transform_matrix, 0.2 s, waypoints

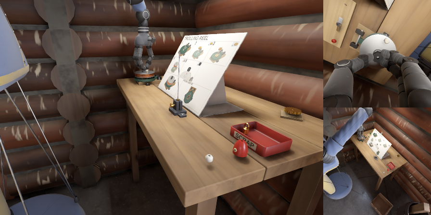R 714 212 943, 0 0 -100, -91 -41 0, 17, tips 0 -21 175, 15 19 177, -15 18 177. Base. Camera 404 -792 1083, 36 86 -36, 92 -38 0
matrix: 0.414 -0.910 -0.003 0.714 -0.910 -0.414 -0.003 0.212 0.001 0.004 -1.000 0.943; gripper: 0.017; thumb: 0.000 -0.021 0.175; index: 0.015 0.019 0.177; middle: -0.015 0.018 0.177
base: 0.000 0.000 0.000

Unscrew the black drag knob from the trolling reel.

matrix: 0.960 -0.280 -0.009 0.711 -0.280 -0.960 -0.002 0.213 -0.008 0.005 -1.000 0.944; gripper: 0.003; thumb: 0.000 0.005 0.163; index: 0.015 0.001 0.169; middle: -0.015 -0.002 0.169
